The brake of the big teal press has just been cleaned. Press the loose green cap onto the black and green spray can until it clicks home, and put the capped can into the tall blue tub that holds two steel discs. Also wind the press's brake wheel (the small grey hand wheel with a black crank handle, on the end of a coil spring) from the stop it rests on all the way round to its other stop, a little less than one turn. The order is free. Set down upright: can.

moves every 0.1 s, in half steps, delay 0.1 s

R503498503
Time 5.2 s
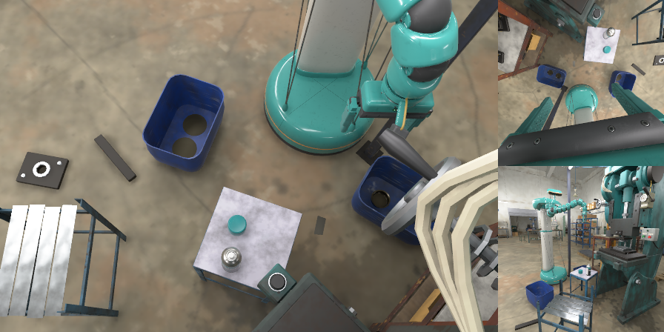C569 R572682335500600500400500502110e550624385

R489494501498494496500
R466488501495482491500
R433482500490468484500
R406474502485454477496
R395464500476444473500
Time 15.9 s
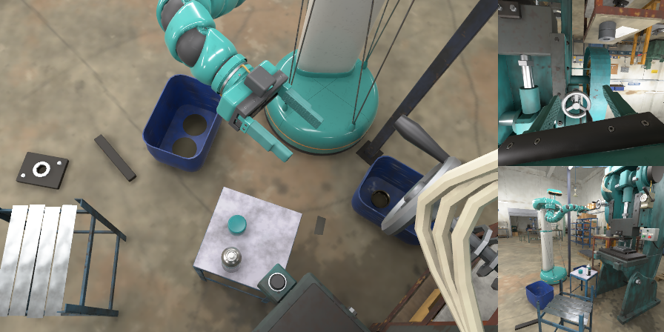C569 R531651313574514434560531574079e499665403

R487632516468488562500
R490632515472488567505
R495634519475488572500
R498636522477488576505
R501634527480486582500
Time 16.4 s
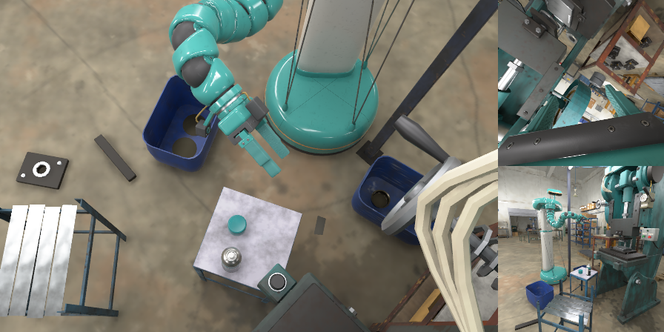C569 R527686317564538433522575563093e507686403

R501632534485484588506
R499632543492480593500
R497626549496476597505
R491622559501474598500
R486618568505474599504
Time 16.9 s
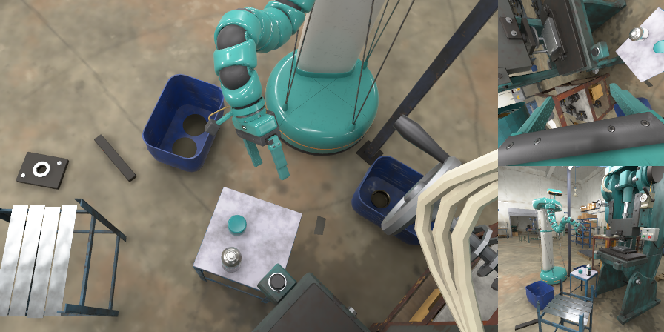C569 R525720328529570435450569552104e523705409

R481608577511472598500e528556584
R478598578513472592500
R483574566512476574500
R488548547508482550500
R496522525504490527500
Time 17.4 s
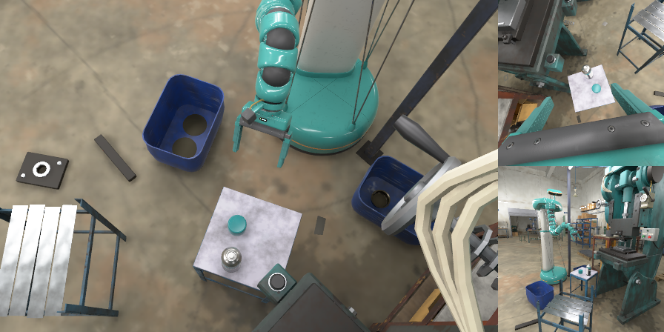C569 R520745346483580443408508538108e530719430

hold
hold
hold
hold
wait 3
R500498500
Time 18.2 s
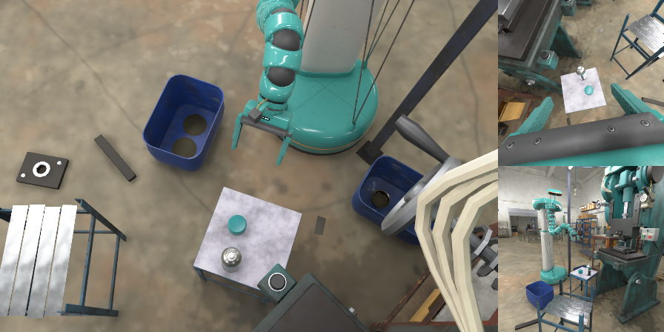C569 R519747348479580444407500536108e531720433

hold
hold
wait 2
R502502501
R503510503e497512500
R503520503e497522500
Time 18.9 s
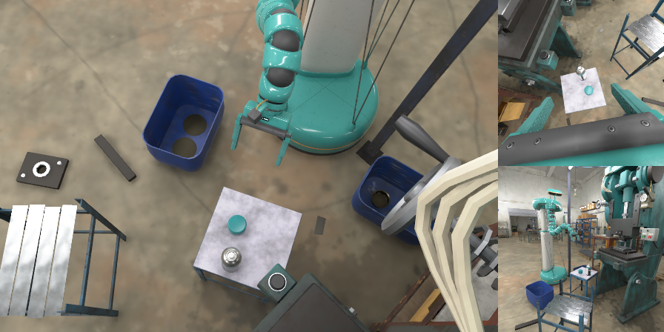C569 R519748347479580444407500536108e531720433

R502526501e498530499
R502532501e498536499
R502540501e500542500
R502546501e500544503
R502548501e500544503
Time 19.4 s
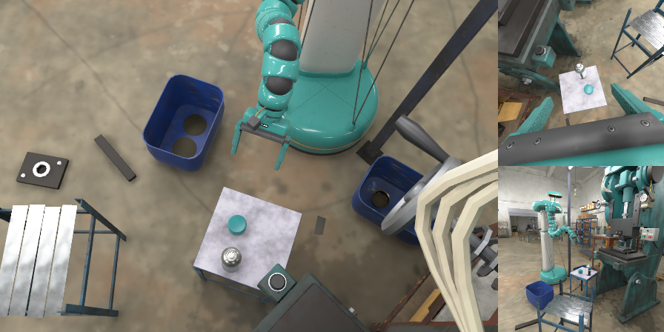C569 R519757347479580444407501536108e530728433

R503542503e500544503
R503540503e500544500
R502542501e499544502
R502544501e499544502
R502538501e500542500
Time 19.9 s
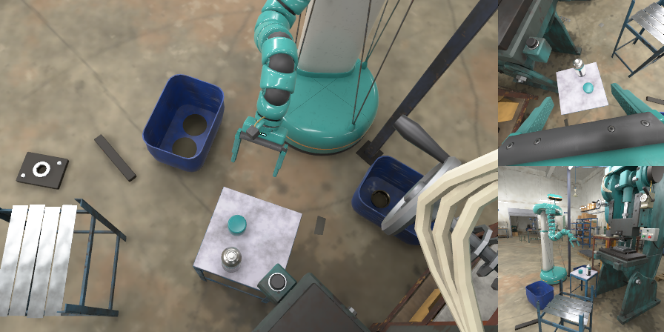C569 R519769347479580443407501536108e531740434

R503538503e500542500
R500538503e498542499
R502540501e498542499
R502538501e498542499
R502542501e500544500
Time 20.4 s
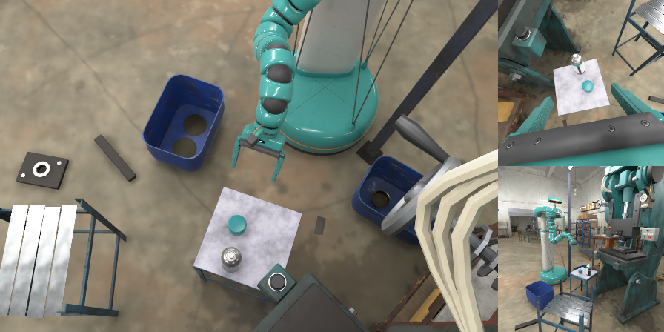C569 R519780347479580444407500536108e531751434

R502540501e500542500
R502538501e500540500
R502538501e499540502
R502538501e499540502
R502538501e500540500
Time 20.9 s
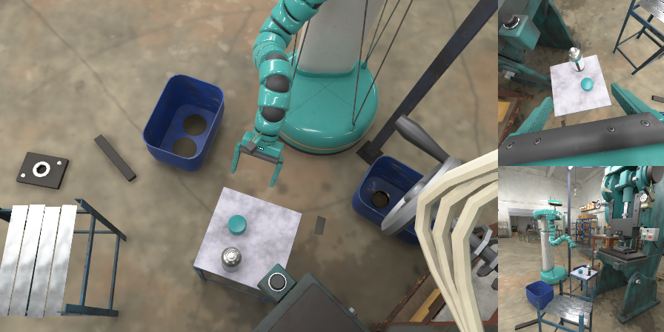C569 R519792347479580443407501536108e531762434

R502538501e500540500
R502538501e500540500
R503536503e500540500
R503536503e497540500
R502538501e497542500
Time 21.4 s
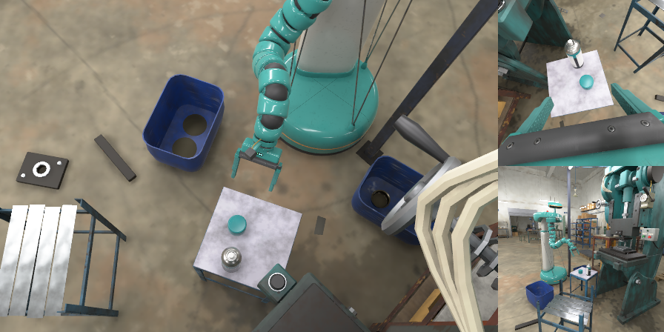C569 R519802348479580444407500536108e531773434

R500542500e500544500
R502538501e500542500
R502540501e500542500
R500538503e500542500
R502540501e500542500
